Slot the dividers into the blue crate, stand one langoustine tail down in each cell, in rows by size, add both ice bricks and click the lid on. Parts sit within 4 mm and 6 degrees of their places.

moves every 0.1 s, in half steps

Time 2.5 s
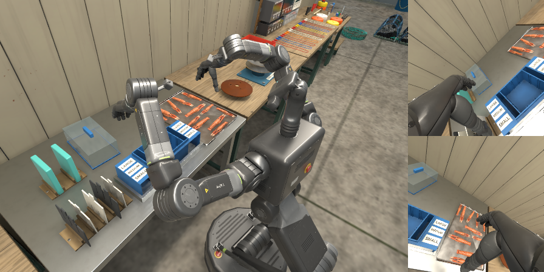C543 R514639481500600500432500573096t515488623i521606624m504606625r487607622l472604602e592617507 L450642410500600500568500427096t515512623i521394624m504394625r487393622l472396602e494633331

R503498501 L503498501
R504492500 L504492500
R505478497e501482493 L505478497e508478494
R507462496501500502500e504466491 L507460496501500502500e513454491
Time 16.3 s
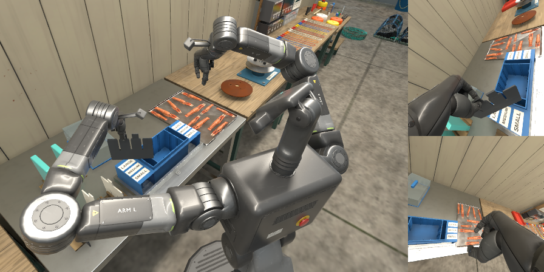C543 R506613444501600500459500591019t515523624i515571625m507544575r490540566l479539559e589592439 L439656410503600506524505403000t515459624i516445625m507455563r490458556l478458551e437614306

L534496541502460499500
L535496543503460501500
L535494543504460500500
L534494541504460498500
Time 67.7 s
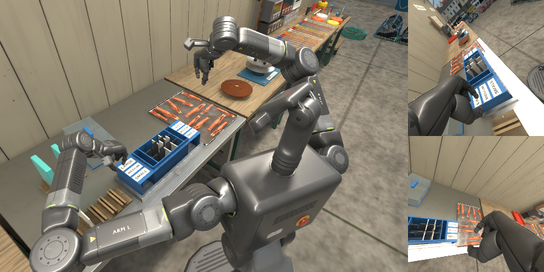C543 R506613444501600500459500591019t515523624i515571625m507544575r490540566l479539559e589592439 L432681392502600503446503416011t515471624i515435625m507456574r490460566l478461559e433644301

L434490410496506502500e523558461
L436490409e520542469
L436490409496504502500
L436490409496504502500
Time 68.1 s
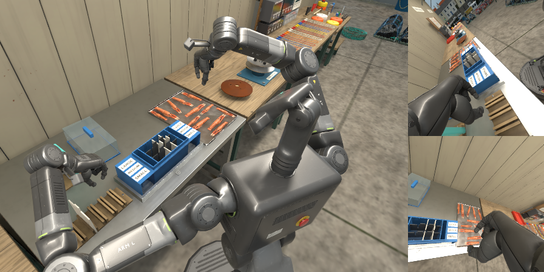C543 R506613444501600500459500591019t515523624i515571625m507544575r490540566l479539559e589592439 L419679374501600502443502418011t515471624i515435625m507456574r490460566l478461559e438655294

L436492414496504502500
L437500416496504502500
L449512432
L469526457
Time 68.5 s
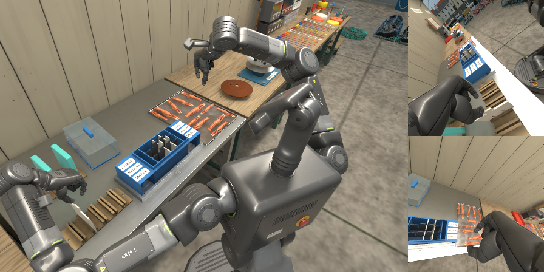C543 R506613444501600500459500591019t515523624i515571625m507544575r490540566l479539559e589592439 L408681359501600501442501419011t515471624i515435625m507456574r490460566l478461559e441660291

L486528480
L497516495
hold
L503498501
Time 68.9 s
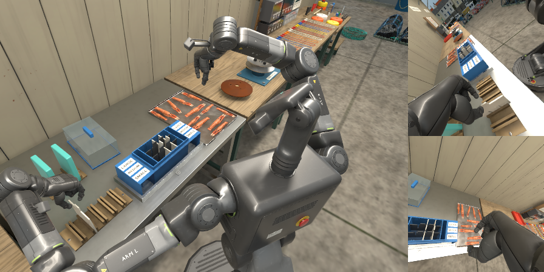C543 R506613444501600500459500591019t515523624i515571625m507544575r490540566l479539559e589592439 L407684357500600500441500419011t515471624i515435625m507456574r490460566l478461559e441662291

hold
L500502500
L499516503498502501500
L499534503e504498494
L500542504
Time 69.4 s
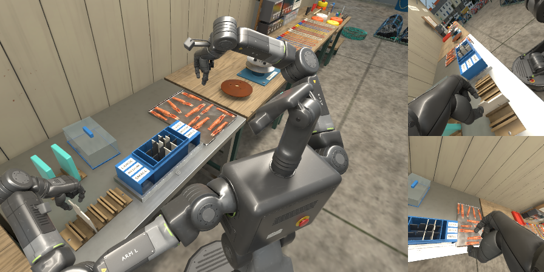C543 R506613444501600500459500591019t515523624i515571625m507544575r490540566l479539559e589592439 L406688357500600499441500419011t515471624i515435625m507456574r490460566l478461559e442662290

L501538502
L503522501
hold
hold
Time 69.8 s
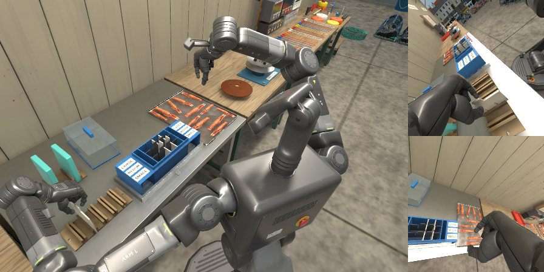C543 R506613444501600500459500591019t515523624i515571625m507544575r490540566l479539559e589592439 L406693357500600499441499419011t515471624i515435625m507456574r490460566l478461559e442663289

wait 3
L501498502
hold
L501496502
hold
hold
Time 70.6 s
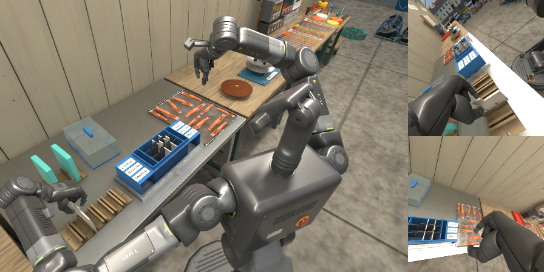C543 R506613444501600500459500591019t515523624i515571625m507544575r490540566l479539559e589592439 L406693357500600499441500419011t515471624i515435625m507456574r490460566l478461559e442663290

hold
Lt500496500i500504500
hold
Lt500496500i500504500
Lt500496500i500505500
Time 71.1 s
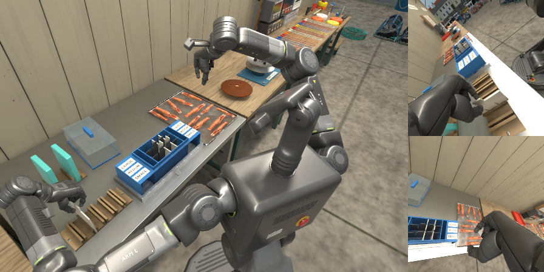C543 R506613444501600500459500591019t515523624i515571625m507544575r490540566l479539559e589592439 L406693357500600499441500419005t515467624i515439625m507456574r490460566l478461559e442663290

Lt500496500
Lt500496500i501505500
Lt500496500i501505500
Lt500496500i501505500
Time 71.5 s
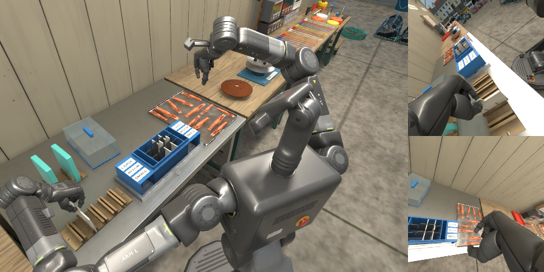C543 R506613444501600500459500591019t515523624i515571625m507544575r490540566l479539559e589592439 L406693357500600499441500419000t515463624i516444626m507456574r490460566l478461559e442663290

Lt500496500i501505500
Lt500499500i500502500
Lt501494498i501507497m500500499r500500499
Lt501489496i502511495m500500497r500500497l500500498
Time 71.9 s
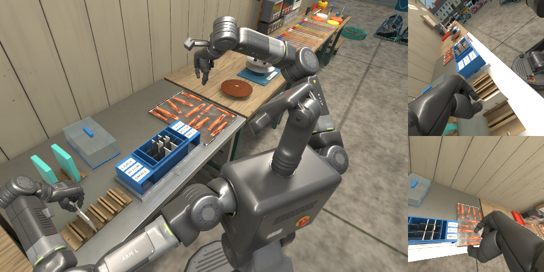C543 R506613444501600500459500591019t515523624i515571625m507544575r490540566l479539559e589592439 L406693357500600499441500419000t515462625i517447626m507456574r490460565l478461559e442663290

Lt501486494i502514494l501500497
Li502513495m500500497r500500497
L503484501t501486495i502514495m500500497r500500497l501499498
L503460501m500500497l501499498
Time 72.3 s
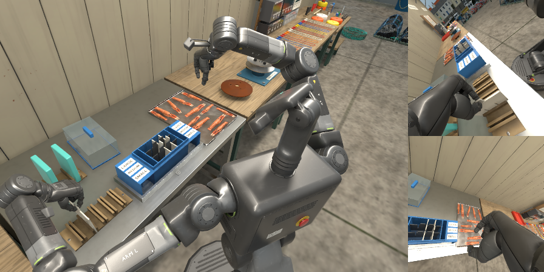C543 R506613444501600500459500591019t515523624i515571625m507544575r490540566l479539559e589592439 L406692357500600499441500419000t515461624i516447625m507456570r490460561l479460556e442662290

L503426501m500500497r500500497l500500498
L503402501m500500497r500500497l500500498
L505386504
L510380511502498499500m500500497r500499498l500499498
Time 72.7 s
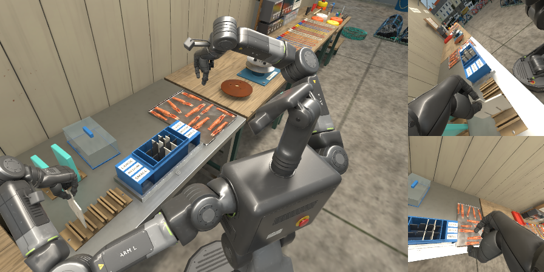C543 R506613444501600500459500591019t515523624i515571625m507544575r490540566l479539559e589592439 L406672358500600500441500419000t514460624i516447626m507456566r491460559l479460553e439658293

L525402532504496498500
L548440563504496498500m500500497r499499498l500499498
L564472586501496497500
L571488594503496496500
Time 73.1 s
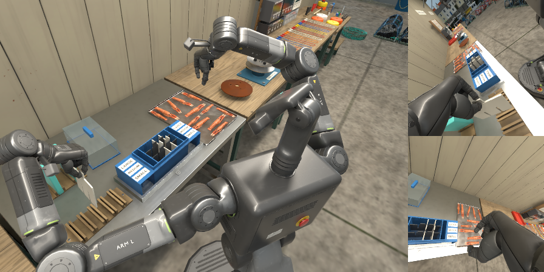C543 R506613444501600500459500591019t515523624i515571625m507544575r490540566l479539559e589592439 L416660371501600501443502418000t514460624i516447626m507456563r490459557l478459551e436651297

L571494596504496498500t503487495m500499499r500498499
L571496596504496498500
L572496598504496498500
L574496597505496497500
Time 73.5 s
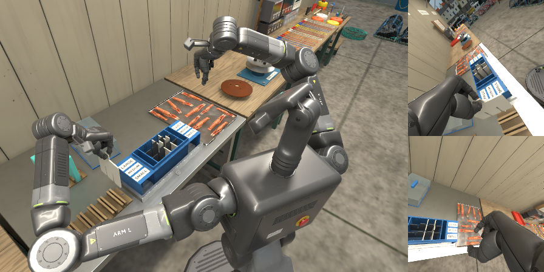C543 R506613444501600500459500591019t515523624i515571625m507544575r490540566l479539559e589592439 L430660391502600503445504416000t515460624i516447626m507455563r490457556l478459551e433642302

L573496595
L571498596505498497500e488442547
L572496598505496497500e490442559
L572498598505496497500
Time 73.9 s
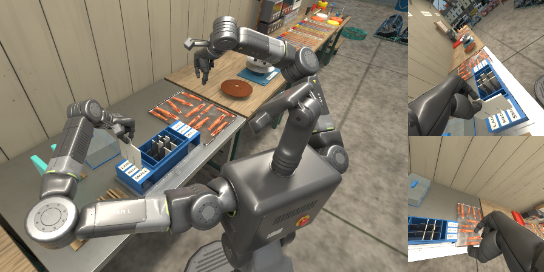C543 R506613444501600500459500591019t515523624i515571625m507544575r490540566l479539559e589592439 L445659410504600505447507415000t515460624i516447626m507455563r490457556l478459551e431629312

L572496598
L571496594504498498500
L562496583
L549498565
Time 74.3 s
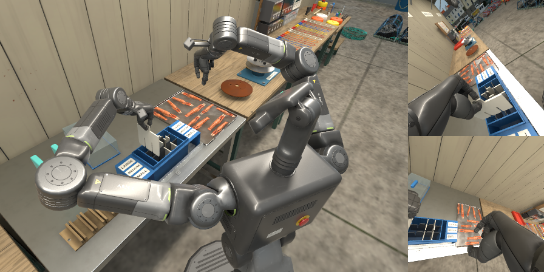C543 R506613445501600500459500591019t515523624i515571625m507544575r490540566l479539559e589592439 L458659428505600506448508415000t515460624i516447626m507455563r490457556l478459551e431616328

L532498540
hold
hold
hold
